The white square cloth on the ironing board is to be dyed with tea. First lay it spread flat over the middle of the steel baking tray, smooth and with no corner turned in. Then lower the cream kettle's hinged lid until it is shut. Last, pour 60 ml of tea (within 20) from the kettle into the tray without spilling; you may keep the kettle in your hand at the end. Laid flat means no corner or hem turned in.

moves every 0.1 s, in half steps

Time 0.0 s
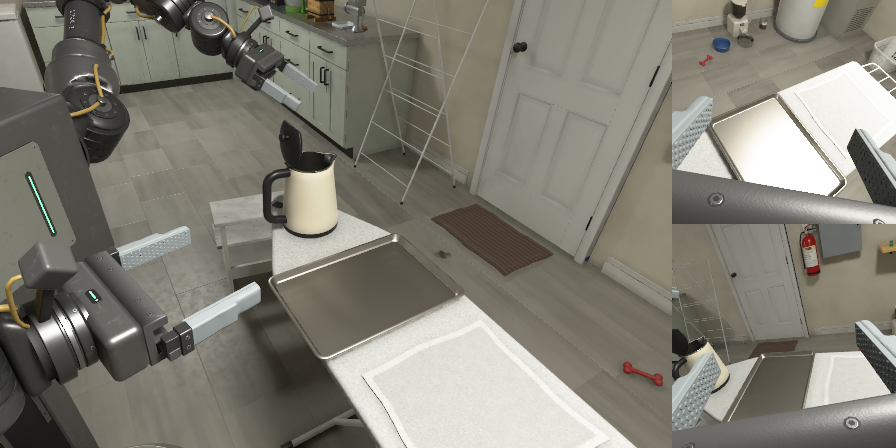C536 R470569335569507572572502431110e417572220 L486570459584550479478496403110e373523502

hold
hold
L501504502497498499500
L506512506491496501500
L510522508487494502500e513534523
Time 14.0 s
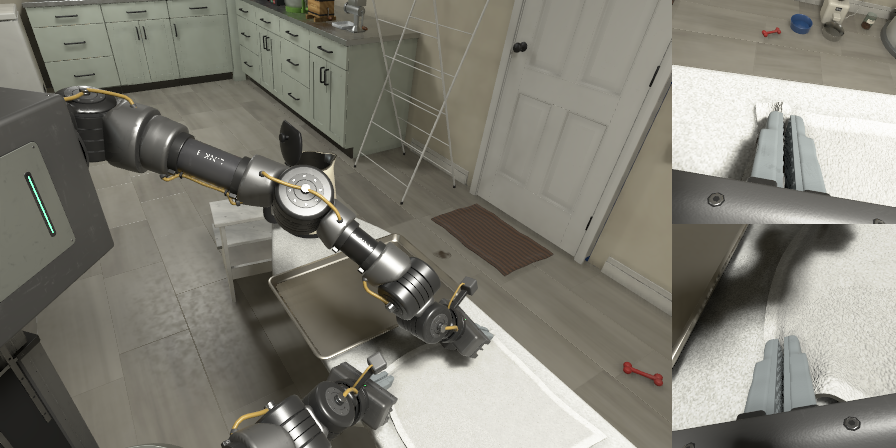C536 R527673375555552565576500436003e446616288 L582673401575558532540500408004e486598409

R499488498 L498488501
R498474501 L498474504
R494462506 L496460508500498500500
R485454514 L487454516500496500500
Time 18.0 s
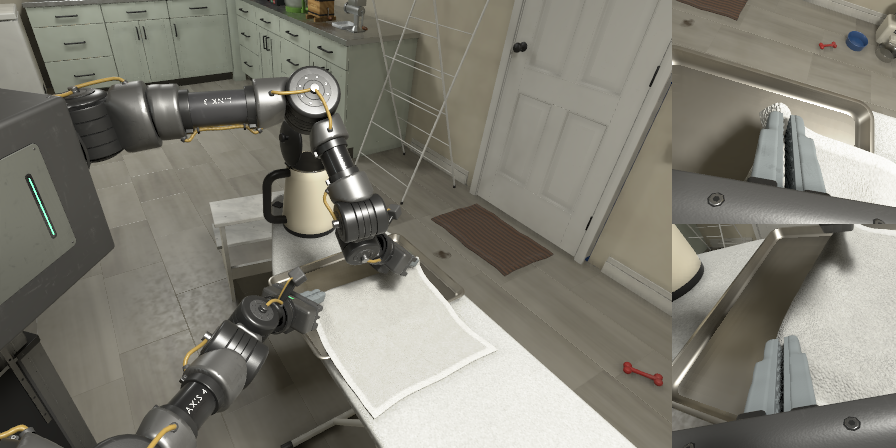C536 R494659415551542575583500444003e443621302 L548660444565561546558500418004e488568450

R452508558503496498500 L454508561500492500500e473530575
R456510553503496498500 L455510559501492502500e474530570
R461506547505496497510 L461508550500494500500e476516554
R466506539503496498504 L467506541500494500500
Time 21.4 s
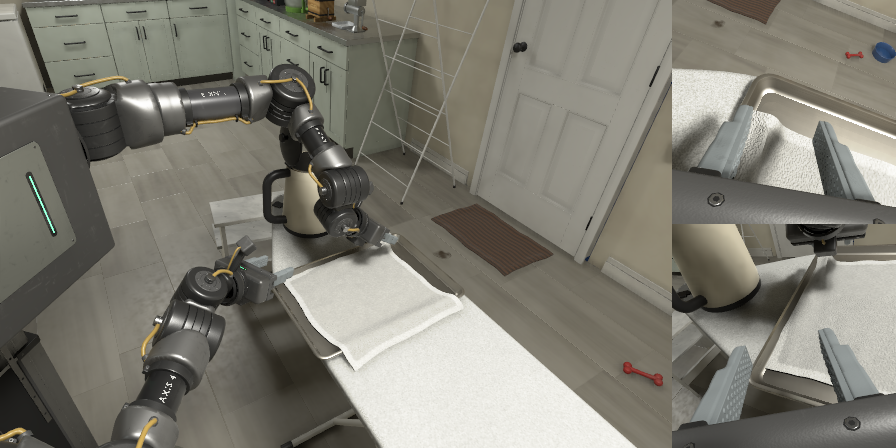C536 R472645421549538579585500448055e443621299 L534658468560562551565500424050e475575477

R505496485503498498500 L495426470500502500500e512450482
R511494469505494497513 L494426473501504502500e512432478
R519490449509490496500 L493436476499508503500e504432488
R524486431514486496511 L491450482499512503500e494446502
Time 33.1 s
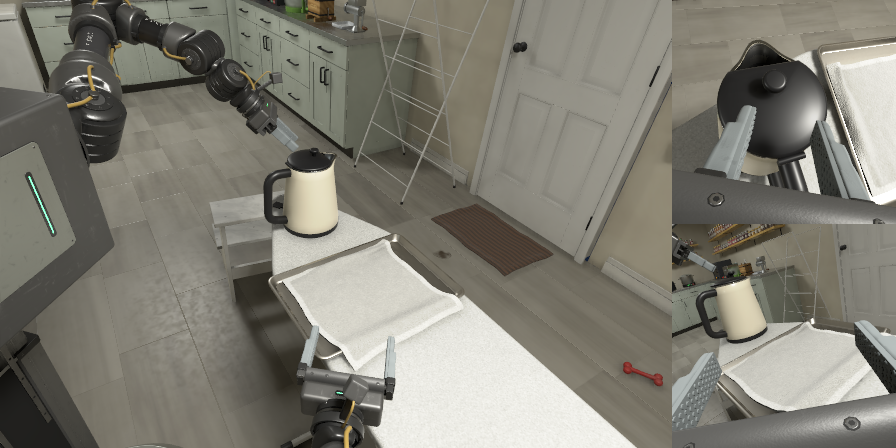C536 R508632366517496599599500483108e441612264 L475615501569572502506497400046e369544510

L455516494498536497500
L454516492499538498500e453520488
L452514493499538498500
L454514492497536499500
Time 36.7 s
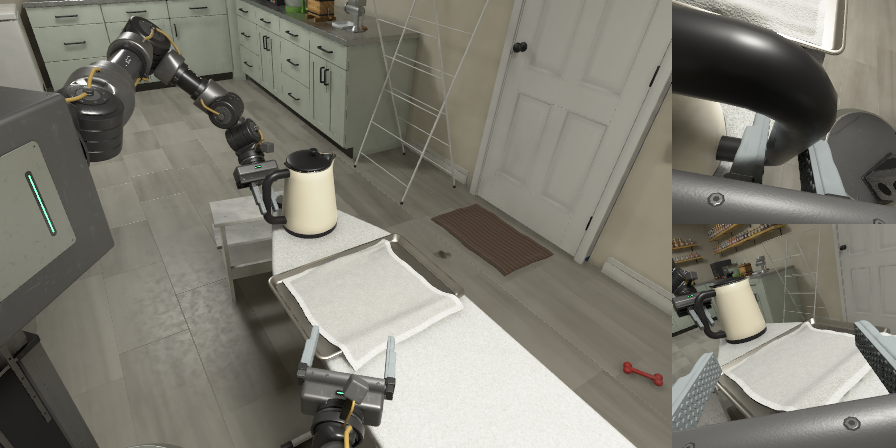C536 R508632366517496599599500483108e441612264 L460654483536566434415494448023e387562517

L499500498500500500490
hold
hold
hold
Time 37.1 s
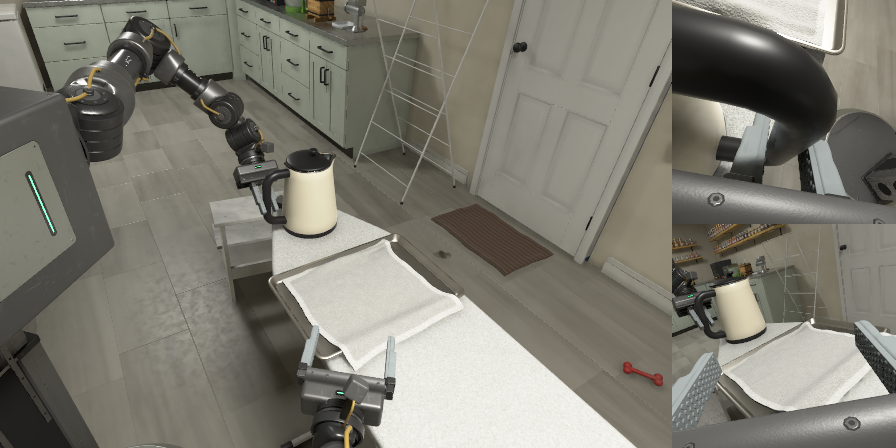C536 R508632366517496599599500483108e441612264 L460654483536566434415494448023e387562517

hold
hold
L499494498502500499500
L499488498
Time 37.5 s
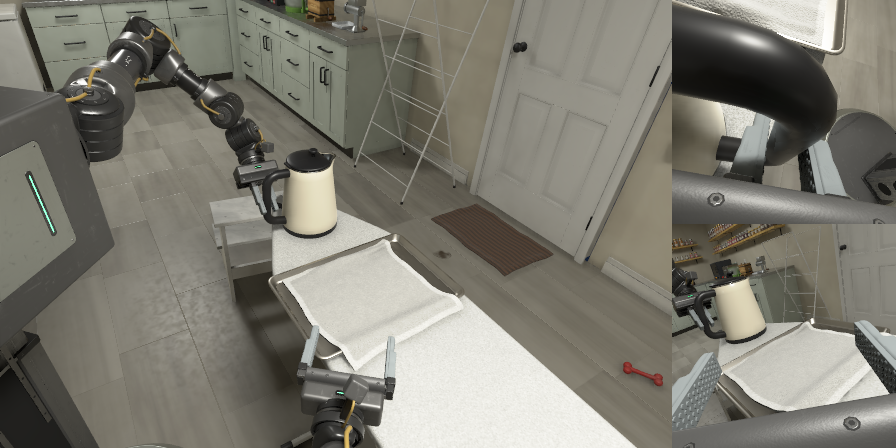C536 R508632366517496599599500483108e441612264 L460654483536566434415494448023e387562517

L500472493503500498500
L500454486504502495500
L503436472503504493500
L505420456501506494500e471476493
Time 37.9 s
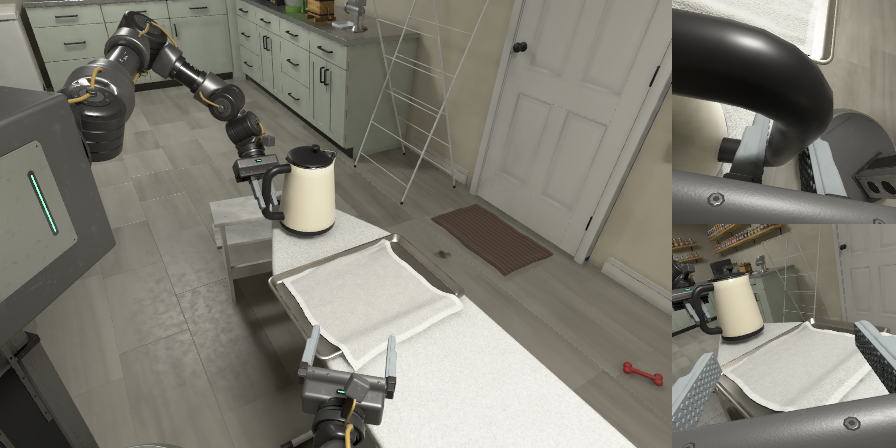C536 R508632366517496599599500483108e441612264 L460647480533567434415491448023e385558517

L503420436498508501500e480482494
L505428420496510505500
L506442407494512509500
L507448402493512512500
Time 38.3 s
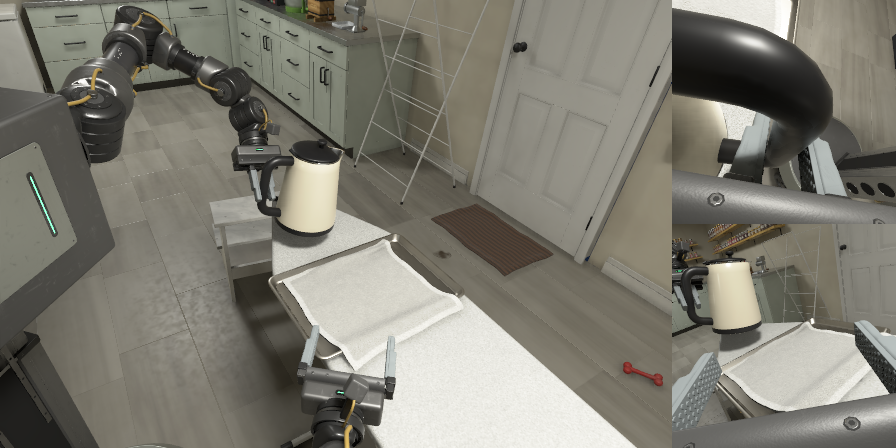C536 R508632366517496599599500483108e441612264 L461633464521566428413479455023e387556516

L506452400493512514500
L507452402491510515500
L507454405489508517500e553528504
L505452406490506521500e559532502
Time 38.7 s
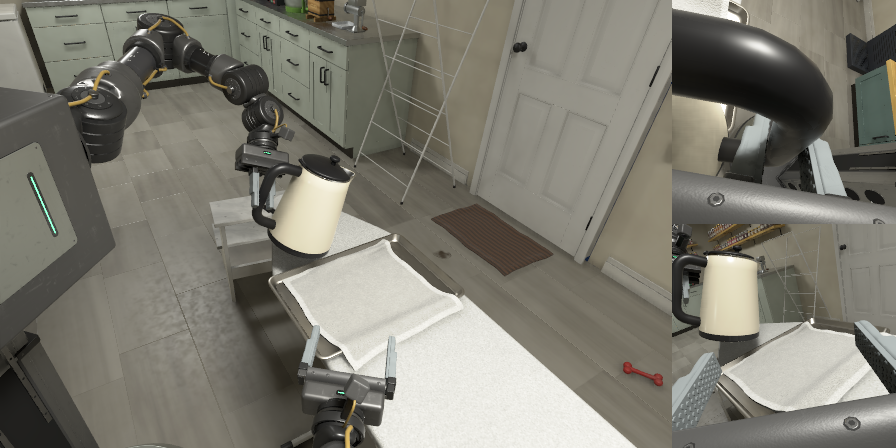C536 R508632366517496599599500483108e441612264 L462625443504562421416459464023e400560517

L506452407489506524500
L508456411489506524500
L508458414489506524500
L509458422489506524500
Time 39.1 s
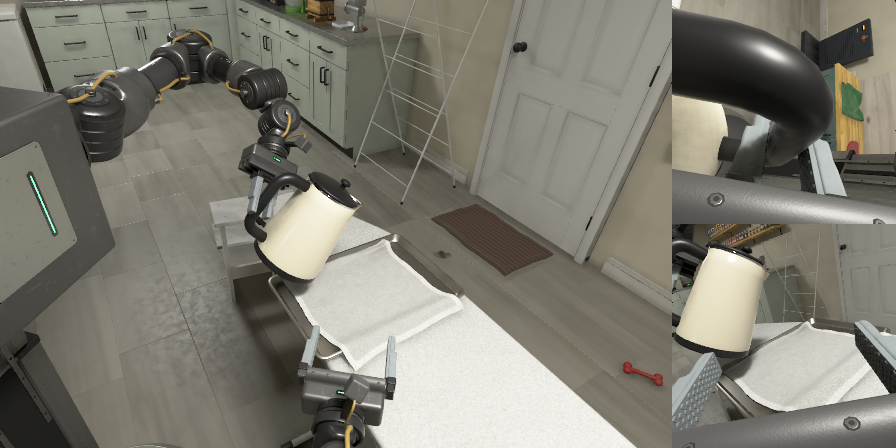C536 R508632366517496599599500483108e441612264 L463617426488554417426439471023e417567516

L513464439489504524500
L516472458491504523500
L521484481491502523500
L525490498491500523500
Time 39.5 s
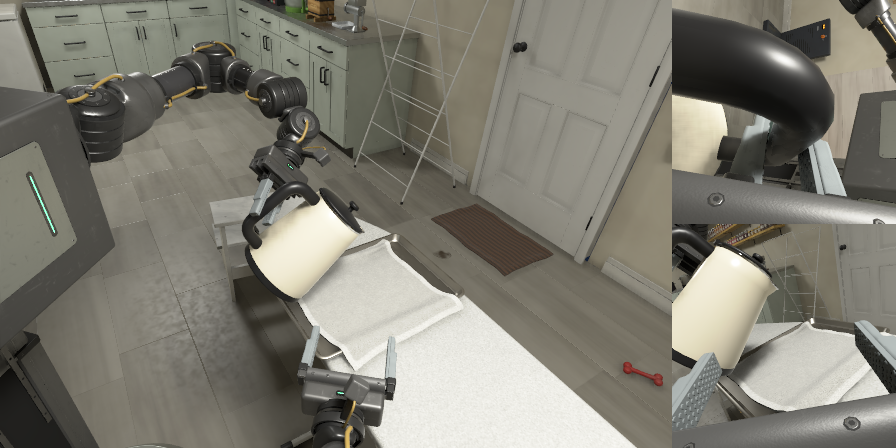C536 R508632366517496599599500483108e441612264 L467611414472541413443420481023e430572512

L526494507491498523500
L525496510493498522500
L524496508494500520500
L523496506493500519500
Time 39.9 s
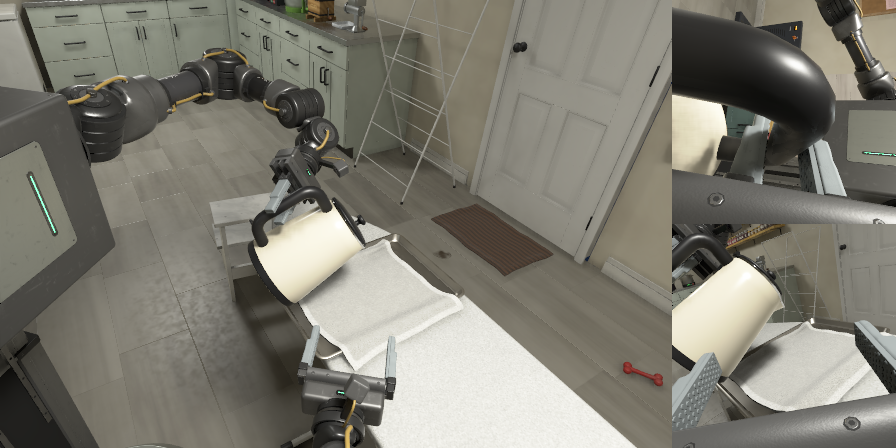C536 R508632366517496599599500483108e441612264 L473611416466529411459410486023e436575510

L519498504494500516500
L515500505496500512500
L513498506497500509500
L513498506497498509500
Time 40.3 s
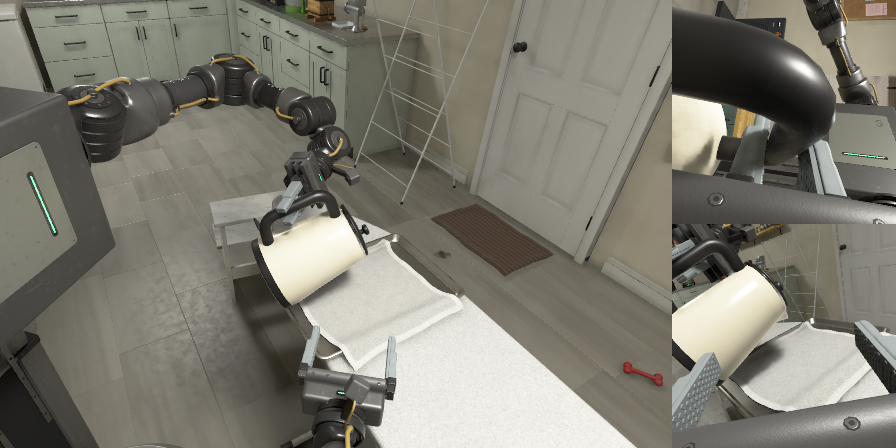C536 R509632366517496599599500483108e441612264 L477612417463522410470405490023e439577508

L512500504497498509500
L509500503497500507500
L506498501499500506500
L502496499498500504500
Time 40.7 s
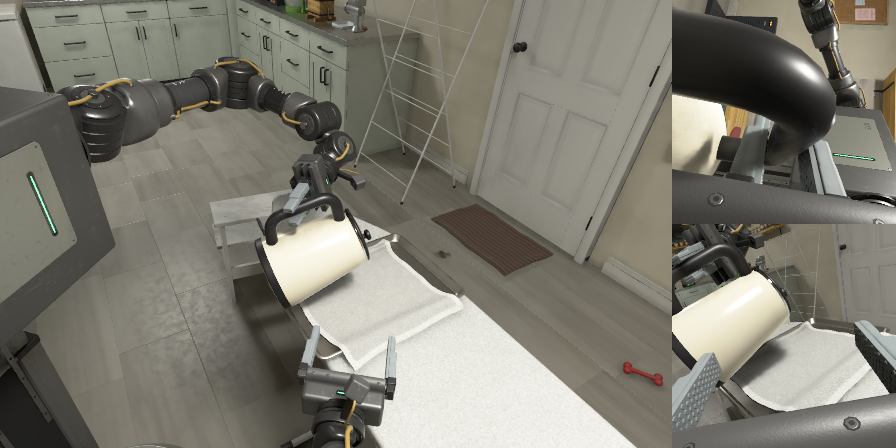C536 R508632366517496599599500483108e441612264 L480613418462518409475404492023e441579506

hold
hold
hold
hold
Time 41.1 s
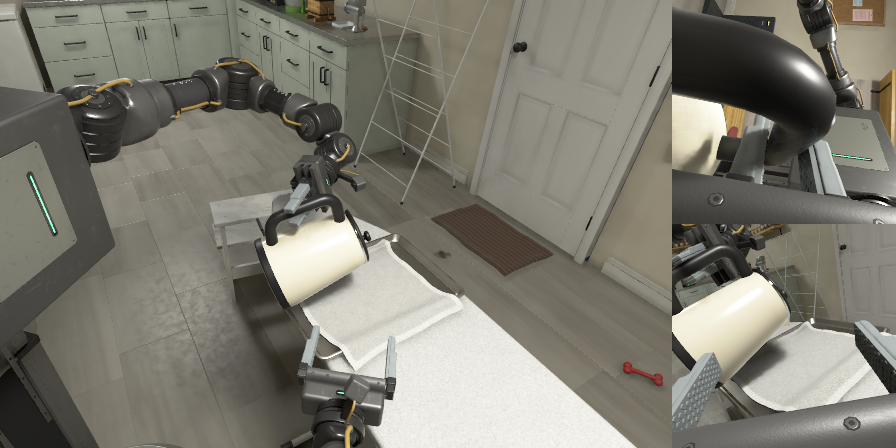C536 R508632366517496599599500483108e441612264 L480613418462517409476403492023e441579506

hold
L496492498
hold
hold
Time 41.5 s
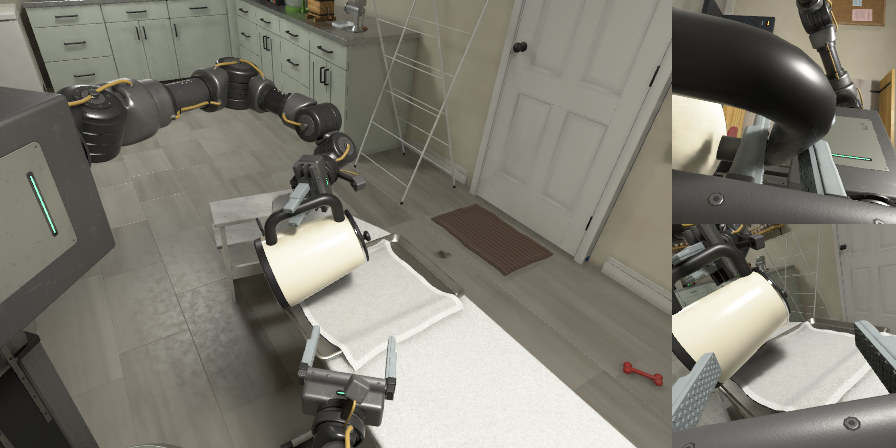C536 R509632366517496599599500483108e441612264 L480613418462516409476403492023e441579506

hold
hold
hold
hold
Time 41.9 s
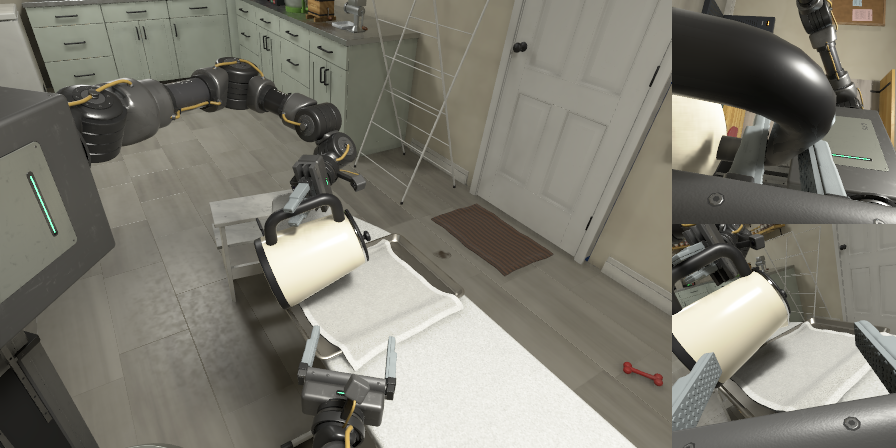C536 R508632366517496599599500483108e441612264 L480613418462516409476403492023e441579506

hold
hold
hold
hold
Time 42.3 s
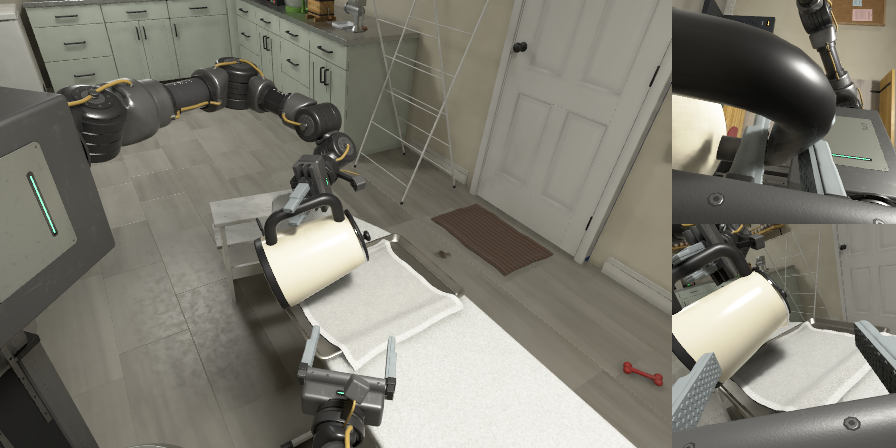C536 R508632366517496599599500483108e441612264 L480613418462517409476403492023e441579506

hold
hold
hold
hold
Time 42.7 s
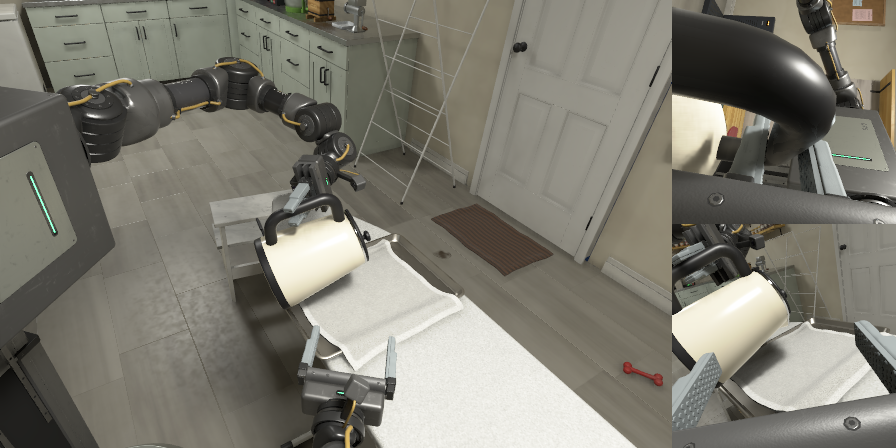C536 R508632366517496599599500483108e441612264 L480613418462517409476403492023e441579506

hold
hold
hold
hold
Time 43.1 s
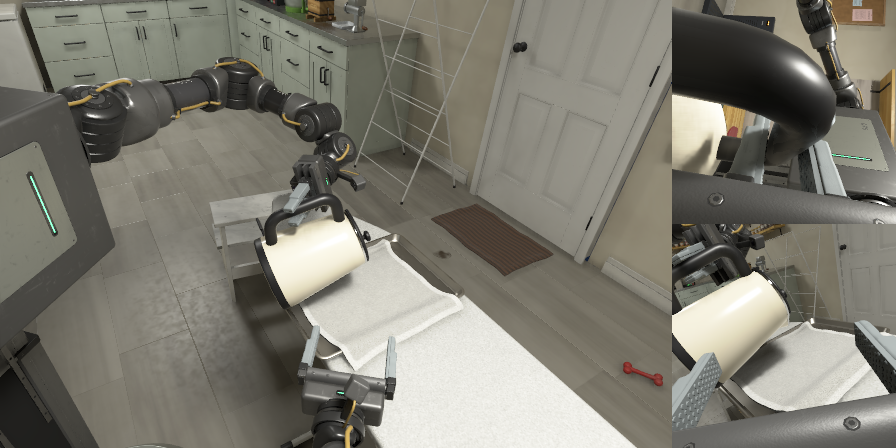C536 R508632366517496599599500483108e441612264 L480613418462517409476403492023e441579506

hold
hold
hold
hold
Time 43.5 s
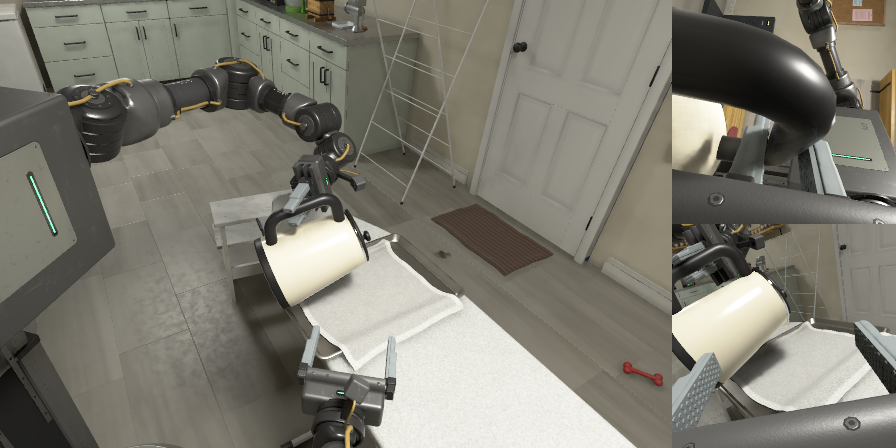C536 R508632366517496599599500483108e441612264 L480613418462517409476403492023e441579506

hold
hold
hold
hold
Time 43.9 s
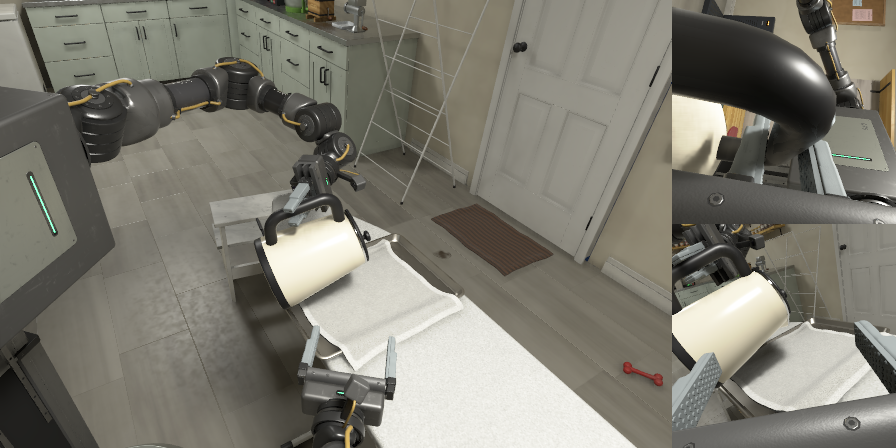C536 R508632366517496599599500483108e441612264 L480613418462517409476403492023e441579506

hold
hold
hold
hold
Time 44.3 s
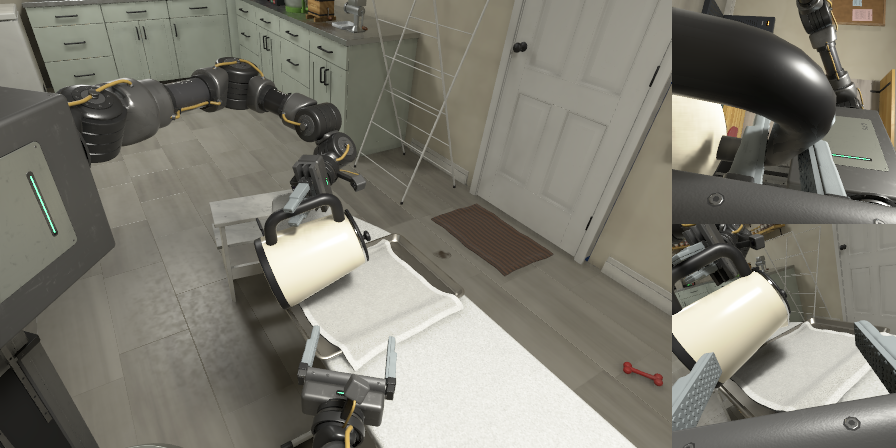C536 R508632366517496599599500483108e441612264 L480613418462517409476403492023e441579506

hold
hold
hold
hold
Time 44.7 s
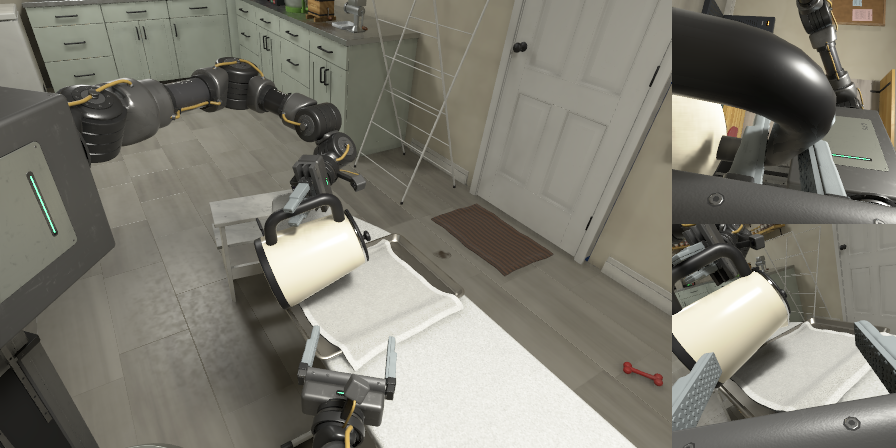C536 R508632366517496599599500483108e441612264 L480613418462517409476403492023e441579506

hold
hold
hold
hold
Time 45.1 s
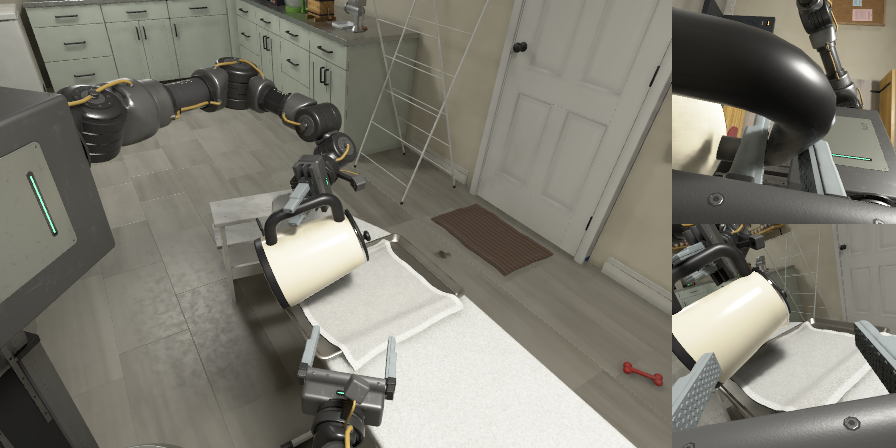C536 R508632366517496599599500483108e441612264 L480613418462517409476403492023e441579506

hold
hold
hold
hold
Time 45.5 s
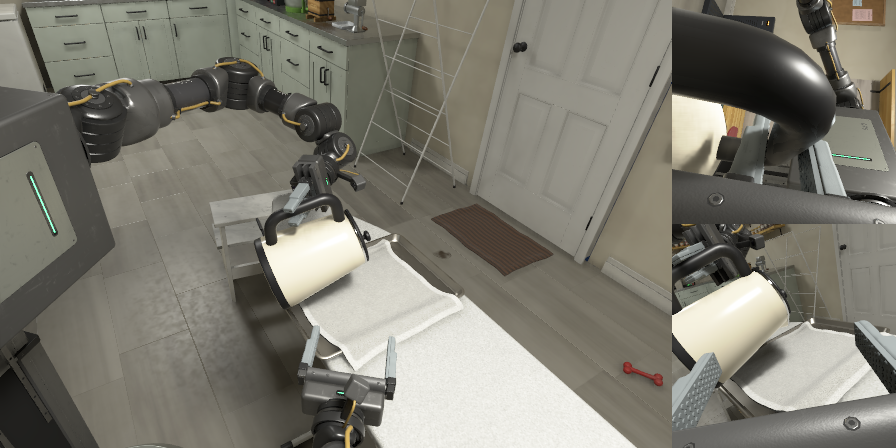C536 R508632366517496599599500483108e441612264 L480613418462517409476403492023e441579506

hold
hold
hold
hold
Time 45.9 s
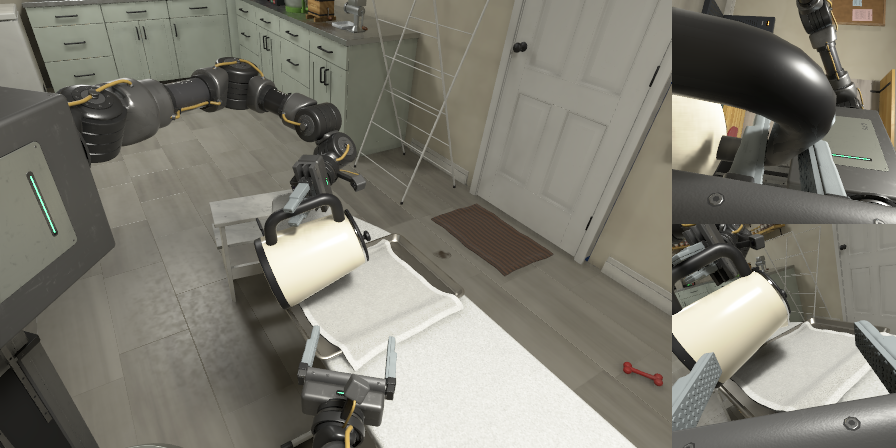C536 R508632366517496599599500483108e441612264 L480613418462517409476403492023e441579506

hold
L500494500499500503500
L503494501
L503496501498500504500
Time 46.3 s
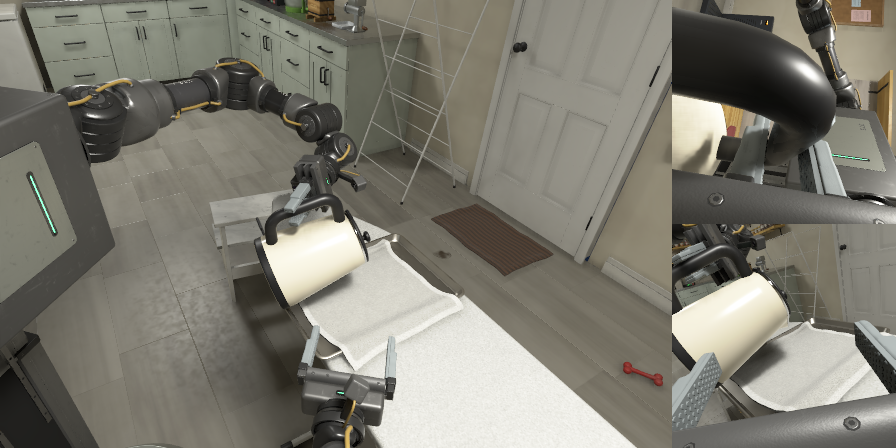C536 R508632366517496599599500483108e441612264 L480613418462516409478403492023e442579506

L503496501
L503496501499500503500
L503494501499500503500
L503494501498500504500
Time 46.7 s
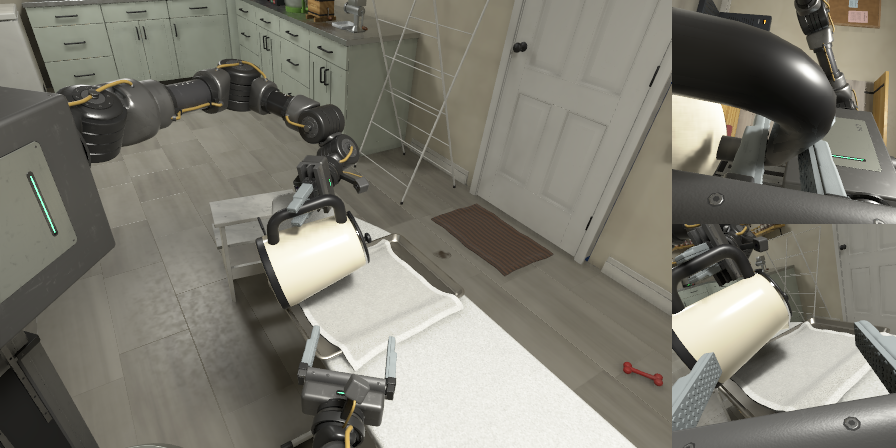C536 R508632366517496599599500483108e441612264 L481613418462514409480402493023e443580506

L503496501498500504500
hold
hold
hold
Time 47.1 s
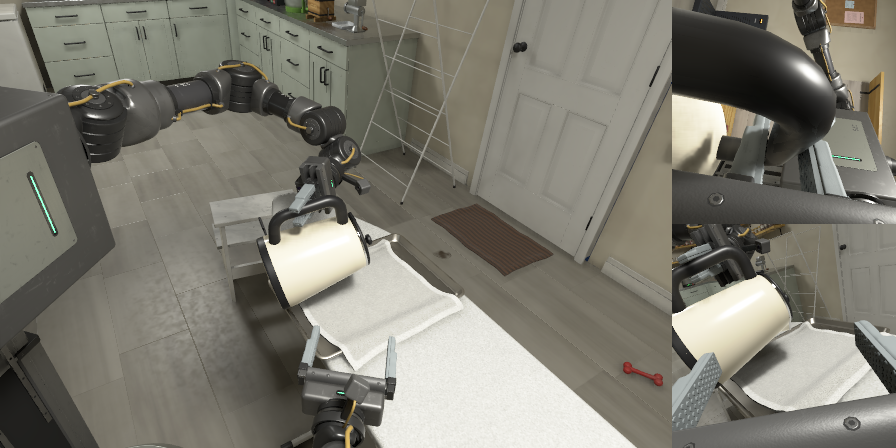C536 R509632366517496599599500483108e441612264 L482613418461513409482402494023e443580505

hold
hold
hold
hold
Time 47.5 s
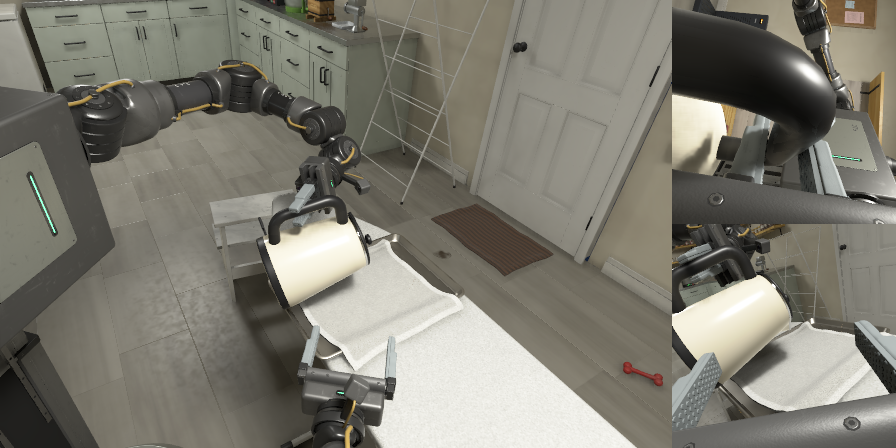C536 R508632366517496599599500483108e441612264 L482613418461513409482402494023e443580505

hold
hold
L500492500499500503500
L503490501
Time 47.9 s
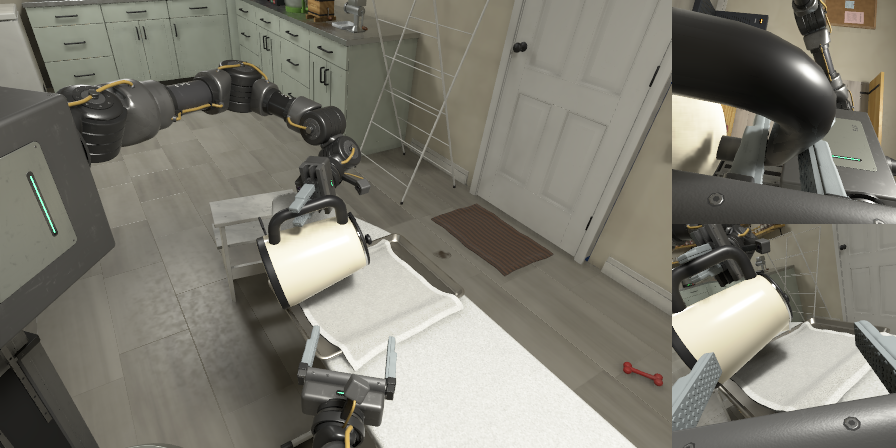C536 R508632366517496599599500483108e441612264 L482613418461513409482402494023e443580505

L503490501498500504500
L503492501498500504500
hold
hold
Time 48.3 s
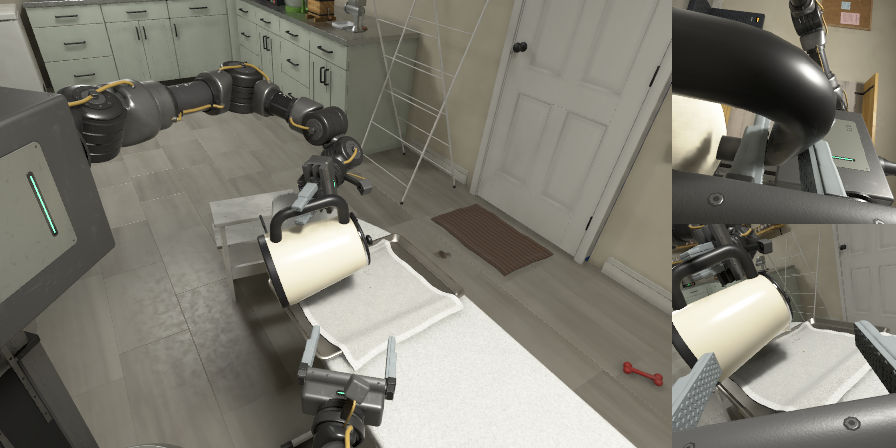C536 R509632366517496599599500483108e441612264 L483612419461511409484401495023e444580505

hold
hold
hold
hold
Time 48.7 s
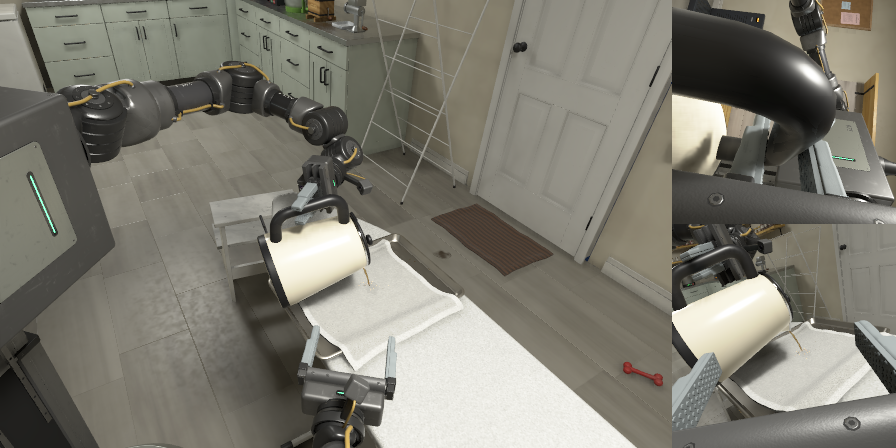C536 R508632366517496599599500483108e441612264 L483612419461511409484401495023e444580505

hold
hold
hold
L500490500499500503500
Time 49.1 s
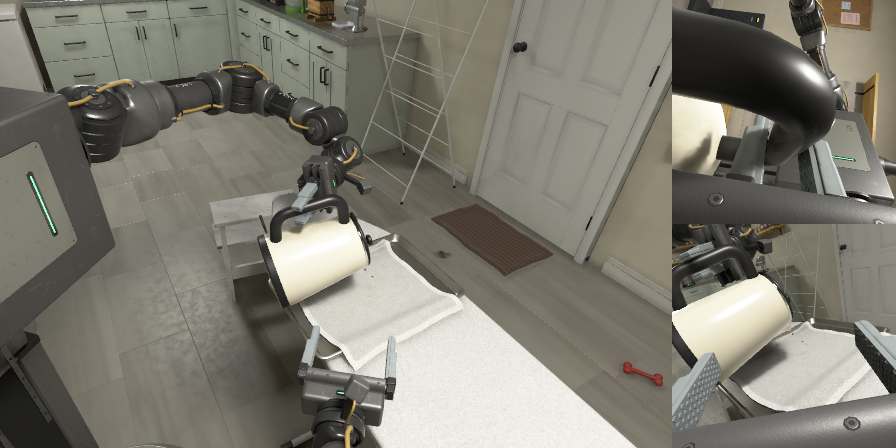C536 R508632366517496599599500483108e441612264 L483612419461511409484401495023e444580505

L503490501498500504500
L504490499498500504500
L503490501
hold
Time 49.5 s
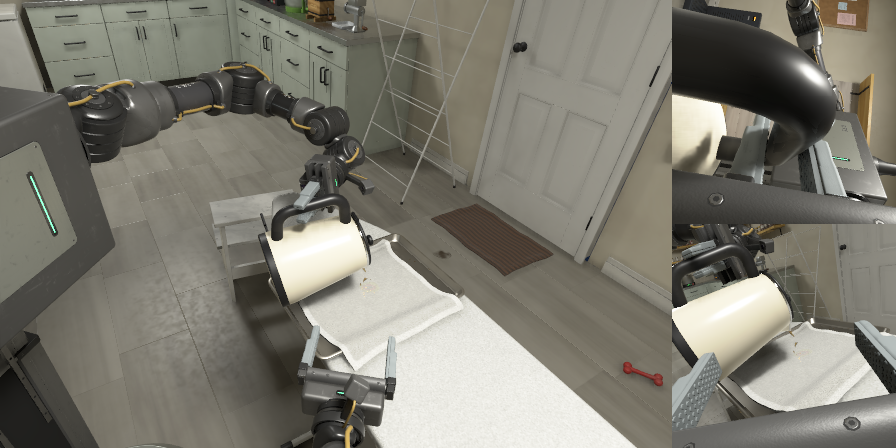C536 R509632366517496599599500483108e441612264 L484611419461510409486401495023e444581504

L500492500498500501500
L499494498
hold
hold
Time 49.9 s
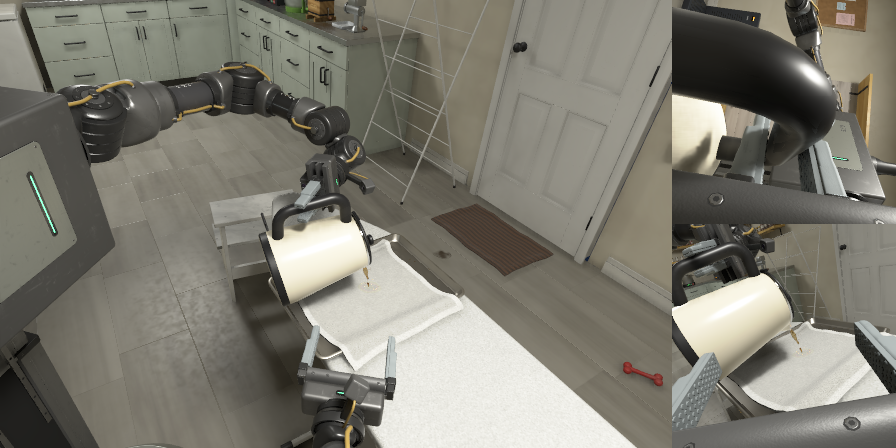C536 R508632366517496599599500483108e441612264 L484611419461509408487401496023e445581504

hold
hold
hold
hold
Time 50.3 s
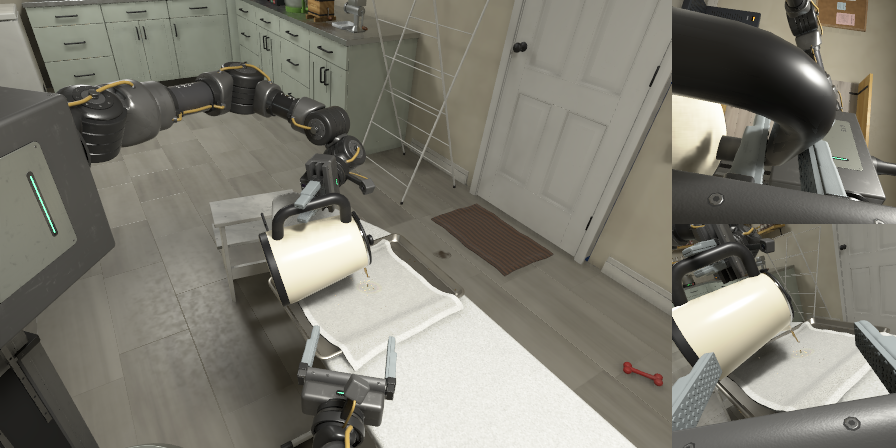C536 R508632366517496599599500483108e441612264 L484611419461509408487401496023e445581504

hold
L497494499
hold
hold
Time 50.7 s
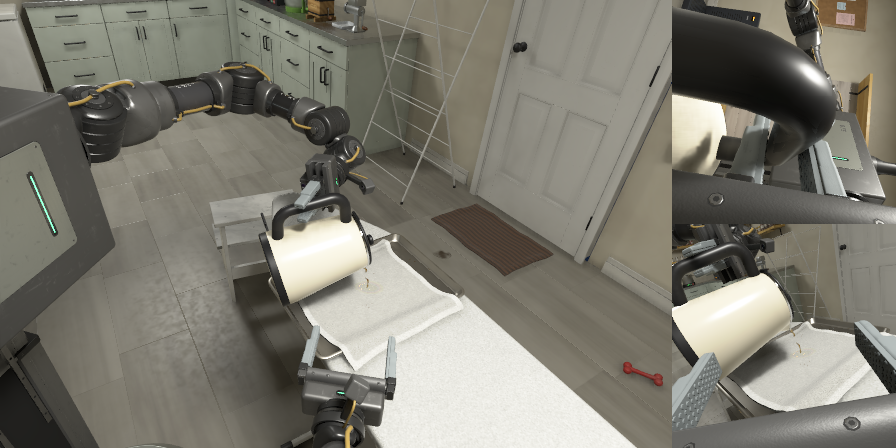C536 R508632366517496599599500483108e441612264 L484611419461509408487401496023e445581504

hold
hold
hold
hold
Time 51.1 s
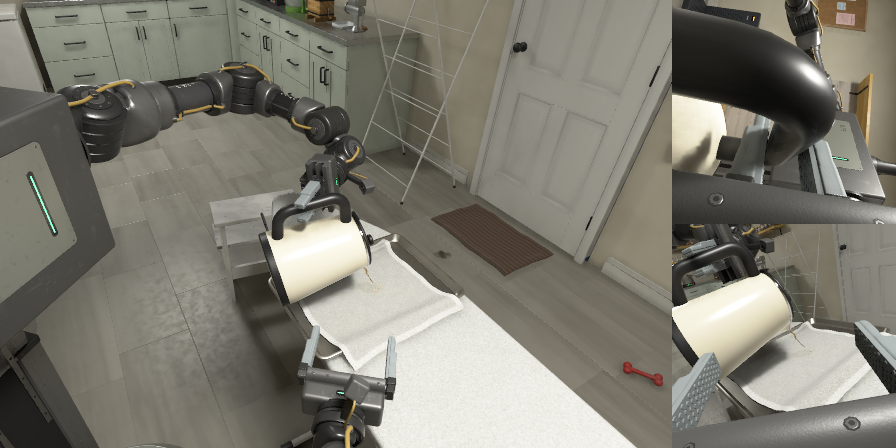C536 R508632366517496599599500483108e441612264 L484611419461509408487401496023e445581504

hold
hold
hold
hold
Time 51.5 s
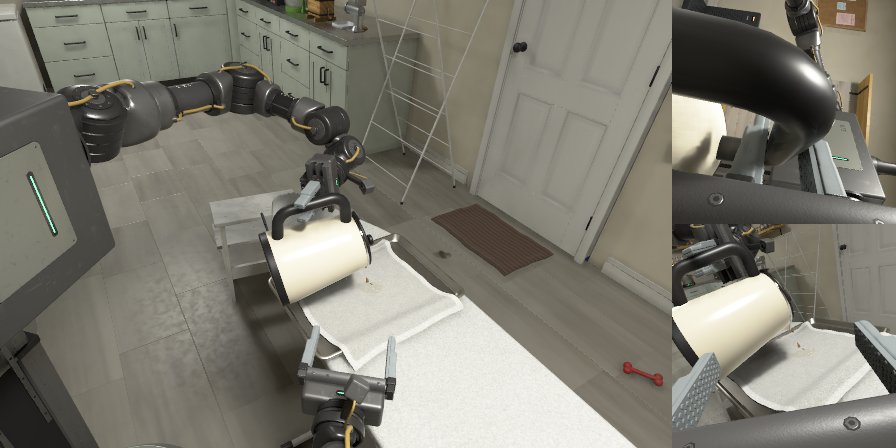C536 R508632366517496599599500483108e441612264 L484611419461509408487401496023e445581504

hold
L500492500499500503500
L503492501
L502492499499500503500
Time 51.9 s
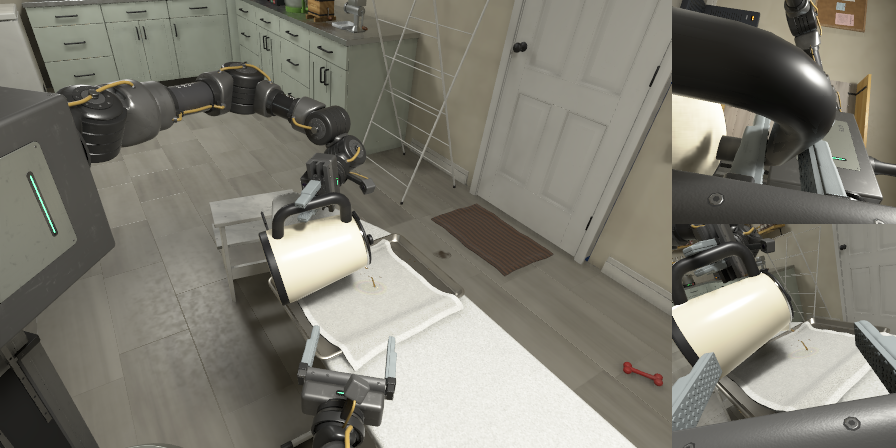C536 R508632366517496599599500483108e441612264 L485611419461509408488401496023e445581504

hold
L497494499498500501500
hold
hold
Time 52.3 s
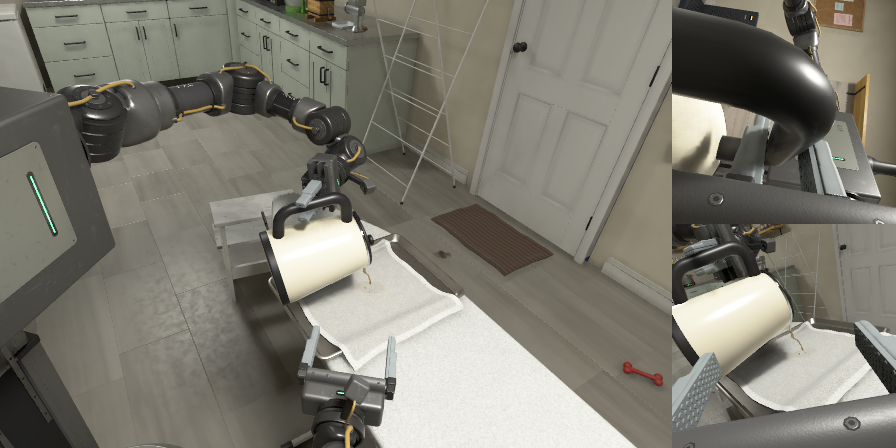C536 R508632366517496599599500483108e441612264 L485611419461508408488401496023e445581504

hold
hold
hold
hold
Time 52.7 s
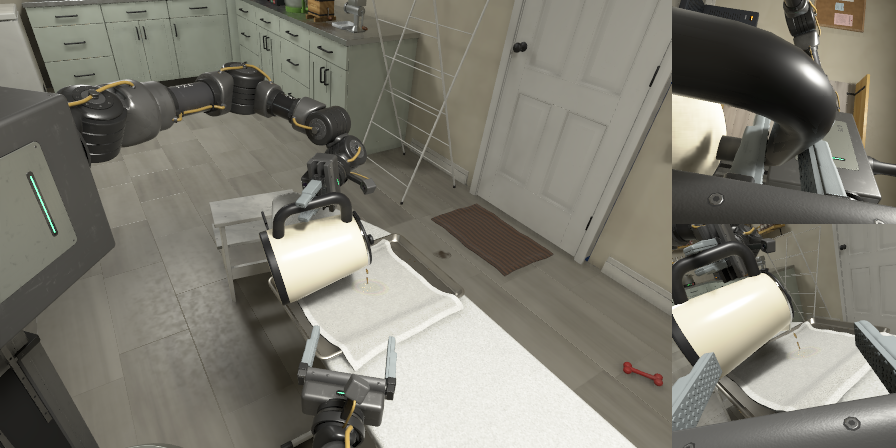C536 R508632366517496599599500483108e441612264 L485611419461508408488401496023e445581504

hold
L494496499500500500500
L491496497501500497500
L485498495502500492500
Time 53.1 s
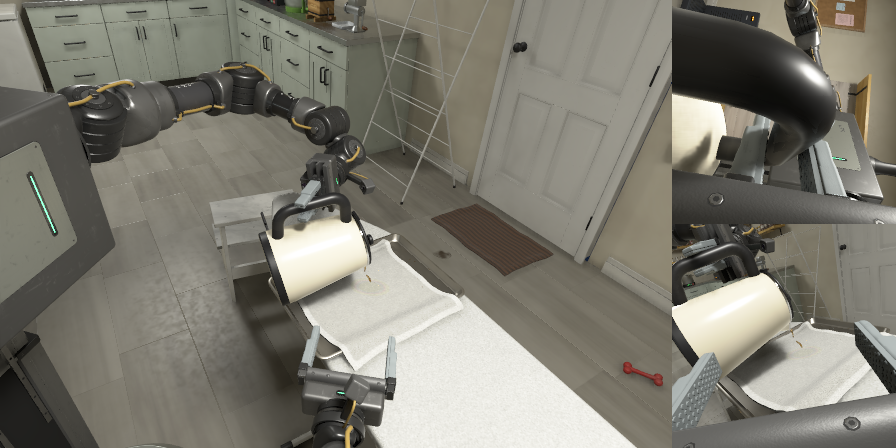C536 R509632366517496599599500483108e441612264 L484611419461509408487401496023e444581505

L480498494504500488500
L475498490505500485500
L472498490505502482500
L469498489507502481500
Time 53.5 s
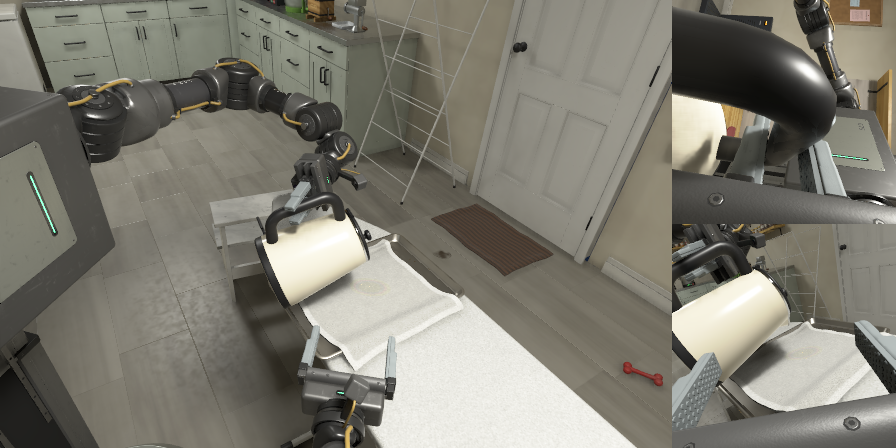C536 R508632366517496599599500483108e441612264 L480612418462516409477403493023e441579507

L467498490509500477500
L465496490508500473500
L465494490509500470500
L465494490510500472500
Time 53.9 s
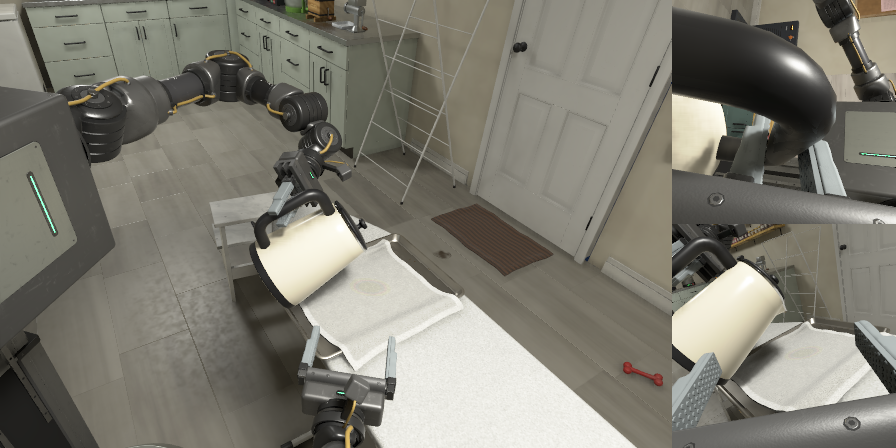C536 R508632366517496599599500483108e441612264 L473612415467530411457411486023e435575510

L466496489510500472500
L470500491509500470500
L473502492508502468500
L476506492510502467500
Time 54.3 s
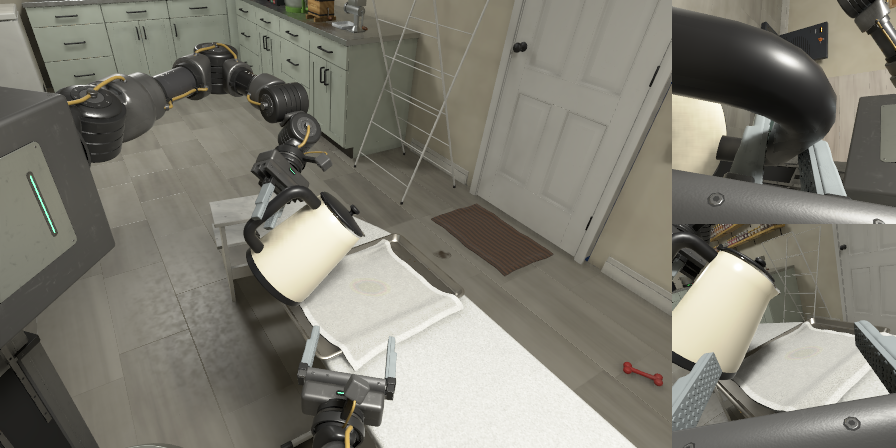C536 R508632366517496599599500483108e441612264 L466613413475542413440423480023e429572512

L478510493511500466500
L480510494511500469500
L480510494509500470500
L481508496509500470500
